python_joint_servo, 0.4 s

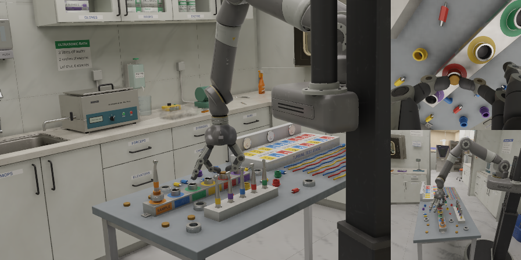R joints -21 59 -8 96 9 30 -72, 594 140 877, 0 0 -100, 40 92 0, 15, tips 0 -23 159, 30 100 175, 0 15 160, -30 100 175. Torso joints 940. Base. Camera -856 693 1338, 94 -30 -19, -31 -95 -6
arm.servo_j([-0.364, 1.031, -0.140, 1.683, 0.157, 0.522, -1.261])
arm.gripper.move(0.015)
arm.move_thumb(0.000, -0.023, 0.159)
arm.move_index(0.030, 0.100, 0.175)
arm.move_middle(0.000, 0.015, 0.160)
arm.move_ring(-0.030, 0.100, 0.175)
torso.move(0.940)
base.move(0.000, 0.000, 0.000)

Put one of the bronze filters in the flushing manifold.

arm.servo_j([-0.365, 1.027, -0.141, 1.685, 0.156, 0.524, -1.260])
arm.gripper.move(0.023)
arm.move_thumb(0.000, -0.028, 0.159)
arm.move_index(0.030, 0.099, 0.175)
arm.move_middle(0.000, 0.020, 0.161)
arm.move_ring(-0.030, 0.099, 0.175)
